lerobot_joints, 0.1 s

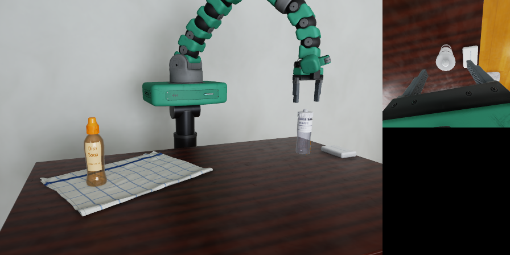R joints -38 15 1 22 -3 16 34, 491 343 219, 1 -1 -100, -8 100 -1, 95. Torso joints 370. Camera 1467 -467 347, -93 32 -20, 33 95 -1
{"j1.pos": -38.0, "j2.pos": 14.8, "j3.pos": 1.1, "j4.pos": 21.6, "j5.pos": -2.9, "j6.pos": 16.3, "j7.pos": 33.7, "grip.pos": 87, "t1.pos": 370.4}

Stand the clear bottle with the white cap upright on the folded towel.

{"j1.pos": -38.0, "j2.pos": 15.0, "j3.pos": 1.3, "j4.pos": 21.6, "j5.pos": -2.9, "j6.pos": 16.1, "j7.pos": 33.2, "grip.pos": 87, "t1.pos": 370.4}
